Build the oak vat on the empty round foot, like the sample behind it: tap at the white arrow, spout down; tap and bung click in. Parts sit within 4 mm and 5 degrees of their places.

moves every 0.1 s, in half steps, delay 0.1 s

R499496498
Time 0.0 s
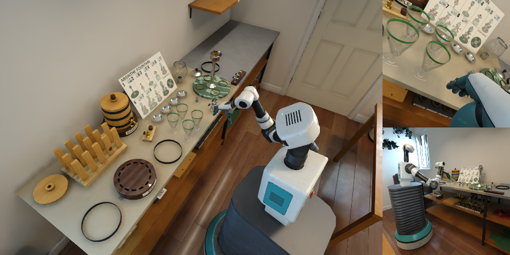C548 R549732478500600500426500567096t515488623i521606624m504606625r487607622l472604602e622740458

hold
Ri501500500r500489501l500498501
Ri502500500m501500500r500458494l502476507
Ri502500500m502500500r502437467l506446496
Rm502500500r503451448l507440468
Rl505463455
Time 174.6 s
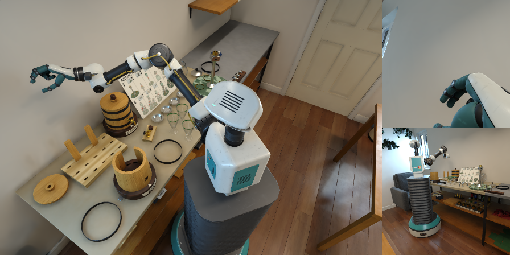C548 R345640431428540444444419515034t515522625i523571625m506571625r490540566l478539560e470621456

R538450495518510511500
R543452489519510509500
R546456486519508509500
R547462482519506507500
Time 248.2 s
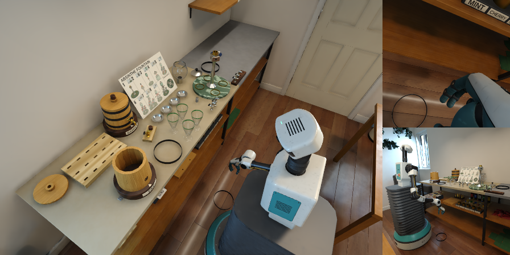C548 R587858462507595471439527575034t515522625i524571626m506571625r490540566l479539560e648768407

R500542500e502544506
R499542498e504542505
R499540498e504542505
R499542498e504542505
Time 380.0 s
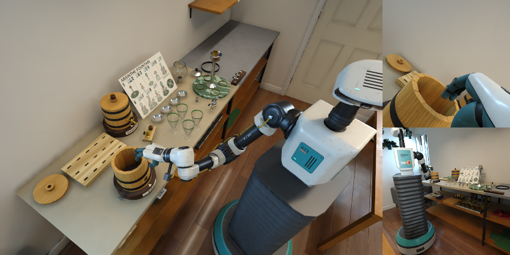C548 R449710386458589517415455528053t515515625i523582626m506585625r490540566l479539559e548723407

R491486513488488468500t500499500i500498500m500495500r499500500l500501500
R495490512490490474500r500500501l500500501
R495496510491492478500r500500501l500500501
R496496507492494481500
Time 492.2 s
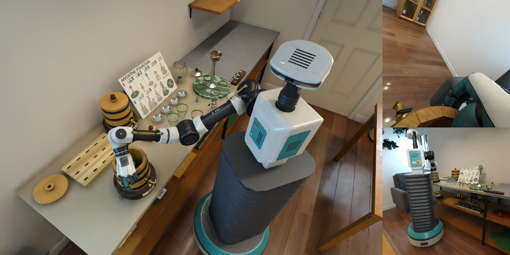C548 R439728371517597484528479406041t510482620i520537615m505538613r488588622l473588610e498695415

R506496492i500502498m501502497
Ri500508501m500505498
Ri501504500m499504500
Rm499501501
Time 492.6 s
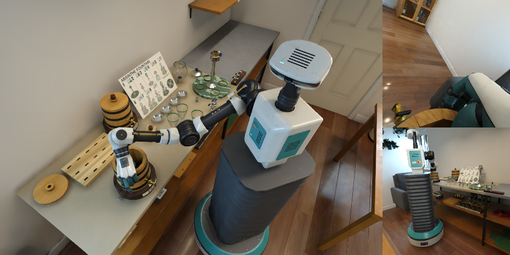C548 R440728370517597484528480406045t510482620i520541614m505542611r488588622l473588610e498695415

Ri500498500
hold
R502486499t505523504i503538512m501536514r501460479l504470497
R502468499i503539511m502538514r502452445l507450476
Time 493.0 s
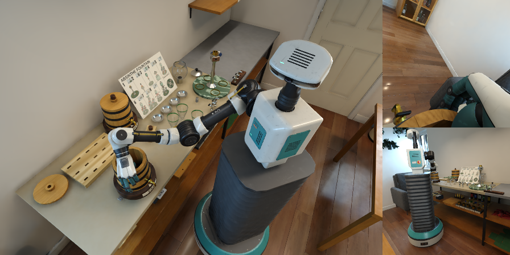C548 R440728370517597484528479406047t512487622i523548619m506549617r488575619l474580611e498695415

R502448499t503519502l505458450
R504438499t501512500l502485455
R504436499500502500500t500503500i500499500m500499500
R502436501499502502500t501514500i500491499m499491498r500500497
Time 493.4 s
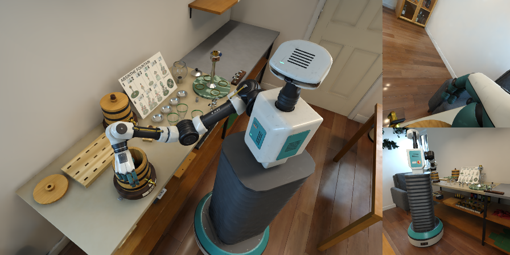C548 R439717370517597484528480406058t514505624i524578625m507578625r490540567l479539561e497693415

R500440508498506507500t503533496i499482497m499482495r500500497l501500497
R497446524496512514500t505549488i498477494m499478492r500500497l501500497
R492462550494516514500t500497500i500510501m500510502r500500501l500499500
R488476577495516510500t498479504l500500501
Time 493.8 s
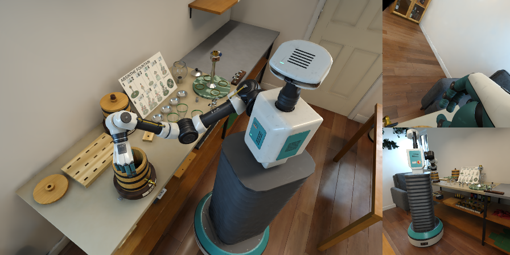C548 R438707373509598481524479405001t517542618i522558621m506558619r490540564l479539558e497694417

R483486597497514505500
R483492601496514501500
R483492603498514501500
R484494601498512499500
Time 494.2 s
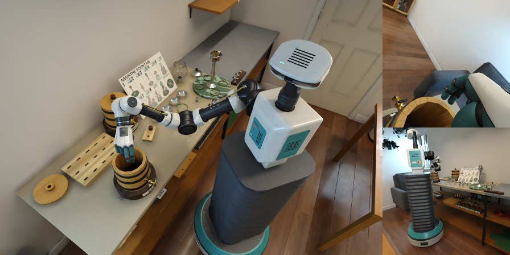C548 R434705393504597477514477404048t515515625i523578625m506578625r490540566l479539559e497697434

R484492599498512501500
R485494596498512501500
R488494585500512500500
R491494566500508500500
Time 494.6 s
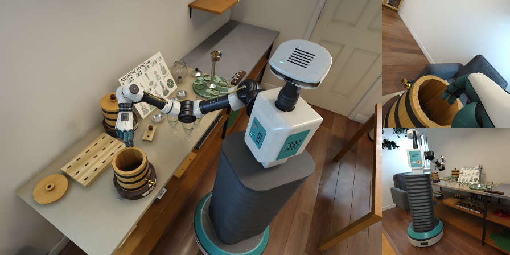C548 R430704413501597476506476403049t515515625i523578625m506578625r490540566l479539559e497695451

R495496537500504500500
R498496515500502500500
hold
R503496497
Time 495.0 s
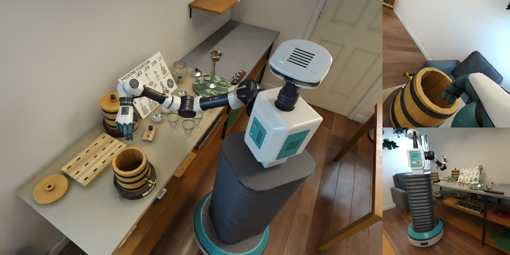C548 R429704420501597475503475403049t515515625i523578625m506578625r490540566l479539559e498693458

hold
R495500491501500498500
R483506478503500495500
R469510461504498493500
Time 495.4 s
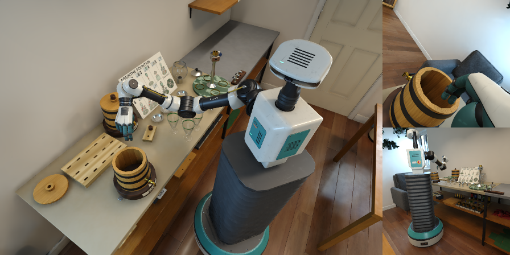C548 R428705419502597476503476403049t515515625i523578625m506578625r490540566l479539559e497692457

R460514451505498490500
R460514451505498490500
R467512460504500493500
R471510467505500494500
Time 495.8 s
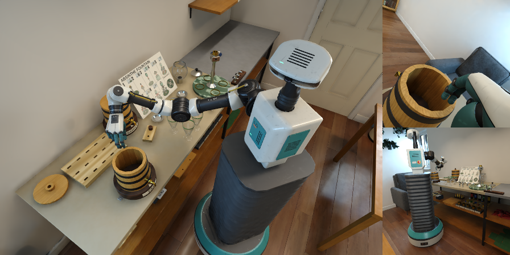C548 R419709410510597479502479402049t515515625i523578625m506579625r490540566l479539559e488681440

R481512470
R493516471503498497500
R506518473
R511512476
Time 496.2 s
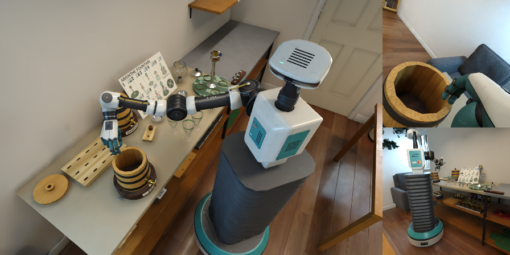C548 R416712405513597481502480402049t515515625i523578625m506579625r490540566l479539559e485672434

R516510483
R513504488
R510502491
R508502493
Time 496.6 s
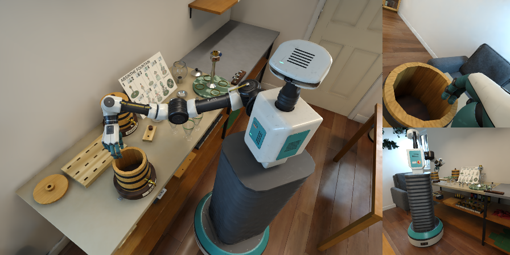C548 R418714401513597481502481402050t514514625i523578625m506579625r490540566l479539559e487677433

hold
R507502496
Rt502502500
hold
Rt503503500
R507502494
R508502491t503503500
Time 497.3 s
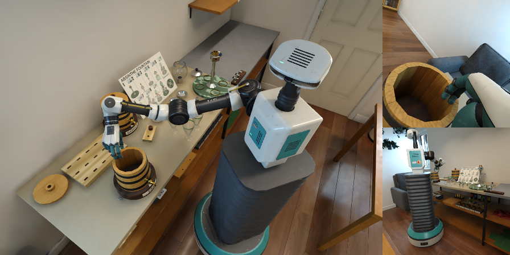C548 R418715401513597482502481402050t514513624i523578625m506579625r490540566l479539559e487678432

R510504491t503504500
R510506491t504505500
R508504491
Rt505507500
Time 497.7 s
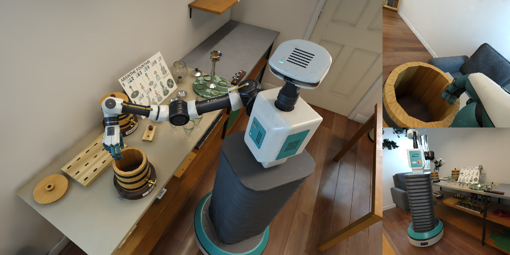C548 R418716401513598482502481402052t513512624i523578625m506579625r490540566l479539559e488679432

hold
Rt505508500
Rt506509500
R505498496
R502496501t506510500
R500492506t506510500
R497486509
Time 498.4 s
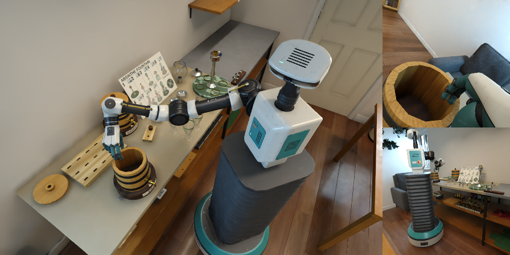C548 R418716401513597482502481402049t515514625i523578625m506579625r490540566l479539559e487678432

R497478509499504502500t504508499
R500472506500510506500
R507472502501514510500t500501499
R507468502500518513500t497494500
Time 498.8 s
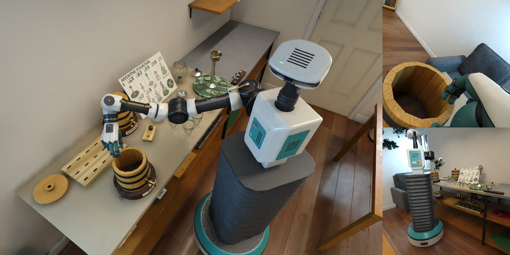C548 R417712403509598481499481402041t519522624i523578625m506579625r490540566l479539559e488682435

R508470500500518513500t496493500
R506474498500514513500t497494501
R505482496500510508500
R503488497
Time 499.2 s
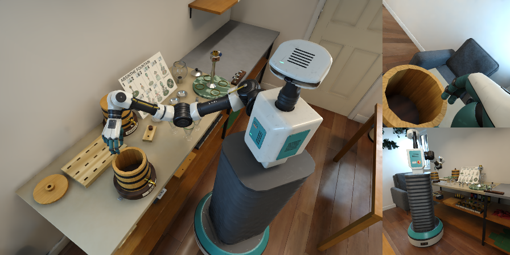C548 R417707403498598480490480402048t516515624i523578625m506579625r490540566l479539559e492690438

hold
R502496499
hold
hold
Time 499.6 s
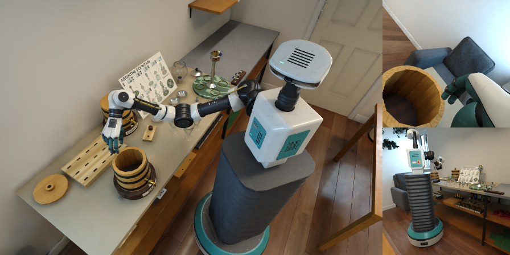C548 R417706403498598481488480403049t515514625i523578625m506579625r490540566l479539559e492690439

Rt498491499i498493500m498493500r501495504l502497504
Rt496478500i499490502m497489503r500500509l501500508
Rt495474498i499479495m499480493r499503513l499502511
Rt496477495i499478493m500479491r498505513l498503511
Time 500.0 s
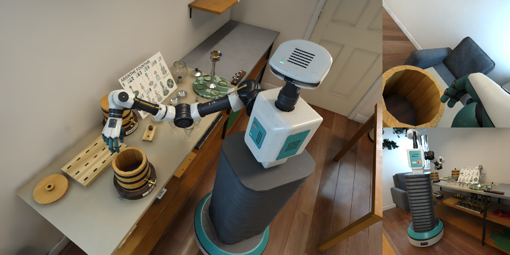C548 R417706403498598481488480403056t513499625i522570626m504570627r490538573l480538565e492690439

Ri498479492m501480490r499507513l498505511
Rt499494498i498483493m501484492r499508513l499507511
Rr500510512l499508510
Rr499512511l500507508
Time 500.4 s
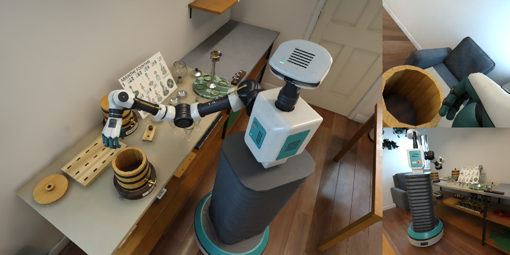C548 R417706403498598481488480403045t509482620i520541615m505543613r488549593l475545582e492690439

Rr500513510l502505507
Rr500515509l501503506
Rr500511508l501502505
Rr500508506l500503505
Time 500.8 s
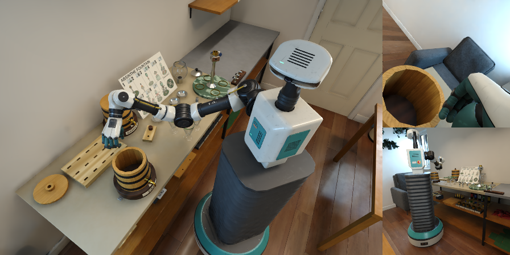C548 R417706403498598481488480403044t510482620i520540614m505542612r488566606l477551591e492690439

R503496497500502500500r500505506l500503505
R501496489500508500500r500505505l500503505
R500498479498516499500r500505505l500503505
R498500467497524497500r500505505l500504504
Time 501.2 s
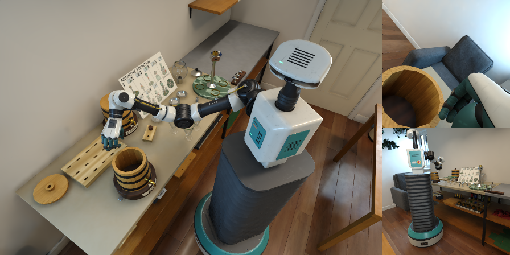C548 R417706401497598480483480404044t510482620i520540614m505542612r488573613l477555597e493691438

R496500459497530497500r500506504l500504504
R495498456499532496500r500506504l500504504
R495500456499534496500r499506504l500504504
R495500456497534497500r499506503l500505503
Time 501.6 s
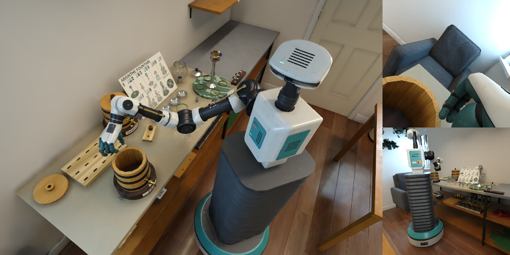C548 R415707394496598480464479409044t510482620i520540614m505542612r488580618l477560602e496695434

R495500456497534497500r500506503l500505503
R495500456499534496500l500505503
R495500456499534496500l499505503
R497500455497534497500l499505502
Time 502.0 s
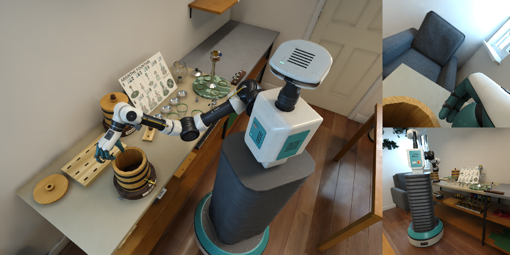C548 R414708385494598479443479421044t510482620i520540614m505542612r488587622l477566607e499699425

R496502457497532497500l499506502
R495504462499532496500l499506502
R491510471499532498500l499505501
R489522485499530498500l499506501
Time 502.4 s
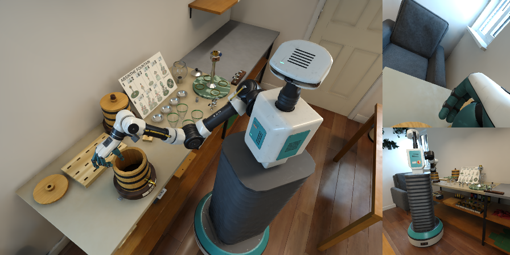C548 R412709376491597479424480439044t510482620i520540614m505542612r488587622l475575609e504702413

R487532498500526500500l499506501
R487540506500520500500l499506500
R491548505500514500500l499506500
R497548503501508502500l499507499
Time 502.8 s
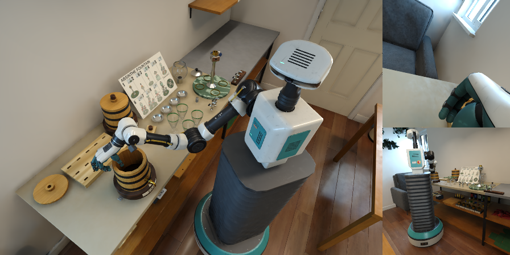C548 R408718377489597480415480451044t510482620i520540614m505542612r488587622l473583610e507704411

R504548499l499506499
R506540500
R507530502
R505516503
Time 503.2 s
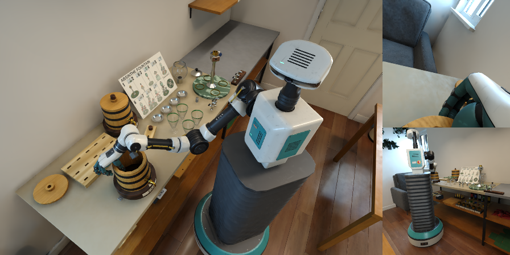C548 R409727377488597481415480452044t510482620i520540614m505542612r488587622l472589609e510708412

hold
hold
hold
R509496502
R514494506499500498500
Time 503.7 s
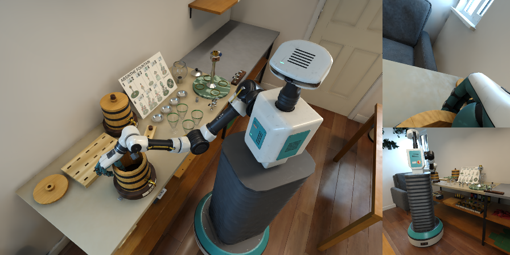C548 R409728378488597481415480452044t510482620i520540614m505542612r488587622l472589609e510708412

R517494507
R514492506
R512490505i500499498m500499499
R509488503i501496497m500497498
